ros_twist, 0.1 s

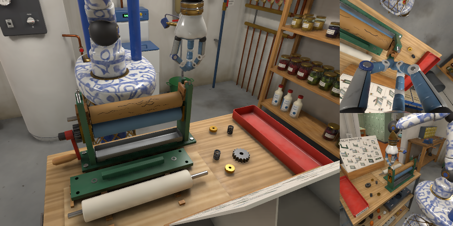R 424 183 269, 0 3 -100, 1 100 3, 5, tips 0 -13 142, -4 -5 140, 7 8 143. Base. Camera 987 -124 519, -77 34 -54, 39 92 2

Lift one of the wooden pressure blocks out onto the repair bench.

twist: {linear: {x: 0.009, y: 0.020, z: 0.186}, angular: {x: 0.00, y: 0.00, z: 0.00}}
gripper: {position: 0.036}
thumb: {thumb_x: 0.000, thumb_y: 0.039, thumb_z: -0.029}
index: {index_x: -0.029, index_y: -0.013, index_z: -0.037}
middle: {middle_x: 0.019, middle_y: -0.020, middle_z: -0.041}
cmd_vel: {linear: {x: 0.000, y: 0.000}, angular: {z: 0.00}}
